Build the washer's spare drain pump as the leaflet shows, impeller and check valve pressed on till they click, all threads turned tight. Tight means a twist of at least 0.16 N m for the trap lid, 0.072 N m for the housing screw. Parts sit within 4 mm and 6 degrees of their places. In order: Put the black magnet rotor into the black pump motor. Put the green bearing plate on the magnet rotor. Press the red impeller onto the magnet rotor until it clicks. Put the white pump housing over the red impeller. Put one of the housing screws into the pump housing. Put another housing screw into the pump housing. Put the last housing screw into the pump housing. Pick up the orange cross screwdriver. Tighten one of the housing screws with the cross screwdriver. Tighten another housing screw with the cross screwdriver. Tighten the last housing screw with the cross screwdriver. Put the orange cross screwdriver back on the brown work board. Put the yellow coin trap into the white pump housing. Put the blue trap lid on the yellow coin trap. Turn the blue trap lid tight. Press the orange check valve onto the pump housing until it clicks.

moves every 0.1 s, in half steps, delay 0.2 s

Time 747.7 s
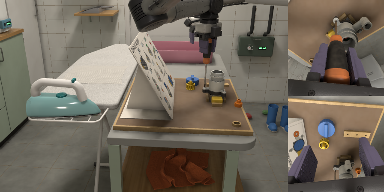C522 R563577610500600500599500515070e642515593 L560573551500600500586500551029e502526494

L498502499500544500500e493480508
L500502500501572503500
L500502500501602503500
L500502500500618500500
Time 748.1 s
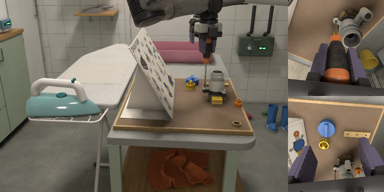C522 R563577610500600500599500515070e641515593 L560573551501600500599499514029e500522496

L497502501500620500500
L499502502502620501500e495462517
L500502500502618501500
L500502500502604501500
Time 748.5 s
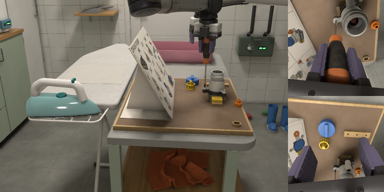C522 R563577610500600500599500515070e641515593 L560573551501600500573499432029e498515499

L500502500502586501500
L499502502500578500500
L499502502500578500500
L500502500502578501500e501476511
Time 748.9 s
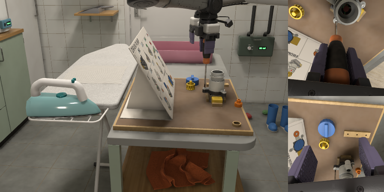C522 R563577610500600500599500515070e641515593 L560573552501600500513499401029e498509501

L502502501502576501500
L502502501501576503500
L502502501502578501500
L500502500500578500500
